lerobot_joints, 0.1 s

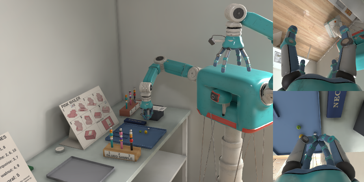R joints 24 96 -39 123 -93 72 57, 321 -447 902, 0 0 -100, -94 34 0, 5, tips 0 -9 123, 9 0 123, 0 9 124, -9 0 123. L joints 150 61 -115 64 -42 116 -46, 402 290 1399, 1 0 -100, 25 -97 1, 126, tips 0 73 123, 73 0 123, 0 -73 123, -73 0 123. Torso joints 459. Base. Camera 1399 1104 1713, -52 -80 -31, -83 55 -4
{"right_j1.pos": 24.3, "right_j2.pos": 95.8, "right_j3.pos": -39.3, "right_j4.pos": 122.9, "right_j5.pos": -93.5, "right_j6.pos": 72.2, "right_j7.pos": 56.9, "right_grip.pos": 4, "right_thumb_x.pos": 0.0, "right_thumb_y.pos": -9.4, "right_thumb_z.pos": 123.4, "right_index_x.pos": 9.2, "right_index_y.pos": 0.0, "right_index_z.pos": 123.4, "right_middle_x.pos": 0.0, "right_middle_y.pos": 9.4, "right_middle_z.pos": 123.6, "right_ring_x.pos": -9.5, "right_ring_y.pos": 0.0, "right_ring_z.pos": 123.4, "left_j1.pos": 150.0, "left_j2.pos": 60.5, "left_j3.pos": -115.0, "left_j4.pos": 63.7, "left_j5.pos": -41.7, "left_j6.pos": 115.8, "left_j7.pos": -45.8, "left_grip.pos": 100, "left_thumb_x.pos": 0.0, "left_thumb_y.pos": 72.7, "left_thumb_z.pos": 123.1, "left_index_x.pos": 72.8, "left_index_y.pos": 0.0, "left_index_z.pos": 123.1, "left_middle_x.pos": 0.0, "left_middle_y.pos": -72.8, "left_middle_z.pos": 123.1, "left_ring_x.pos": -72.8, "left_ring_y.pos": 0.0, "left_ring_z.pos": 123.1, "t1.pos": 459.5, "forward.pos": 0.0, "left.pos": 0.0, "turn_left.pos": 0.0}

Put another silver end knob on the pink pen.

{"right_j1.pos": 24.8, "right_j2.pos": 90.0, "right_j3.pos": -40.2, "right_j4.pos": 122.4, "right_j5.pos": -98.0, "right_j6.pos": 74.2, "right_j7.pos": 54.5, "right_grip.pos": 4, "right_thumb_x.pos": 0.0, "right_thumb_y.pos": -8.9, "right_thumb_z.pos": 123.7, "right_index_x.pos": 8.9, "right_index_y.pos": 0.0, "right_index_z.pos": 123.3, "right_middle_x.pos": 0.0, "right_middle_y.pos": 9.2, "right_middle_z.pos": 123.6, "right_ring_x.pos": -9.3, "right_ring_y.pos": 0.0, "right_ring_z.pos": 123.8, "left_j1.pos": 150.3, "left_j2.pos": 60.8, "left_j3.pos": -115.8, "left_j4.pos": 64.6, "left_j5.pos": -41.4, "left_j6.pos": 115.1, "left_j7.pos": -45.7, "left_grip.pos": 100, "left_thumb_x.pos": 0.0, "left_thumb_y.pos": 72.7, "left_thumb_z.pos": 123.1, "left_index_x.pos": 72.8, "left_index_y.pos": 0.0, "left_index_z.pos": 123.1, "left_middle_x.pos": 0.0, "left_middle_y.pos": -72.8, "left_middle_z.pos": 123.1, "left_ring_x.pos": -72.8, "left_ring_y.pos": 0.0, "left_ring_z.pos": 123.1, "t1.pos": 462.5, "forward.pos": 0.0, "left.pos": 0.0, "turn_left.pos": 0.0}
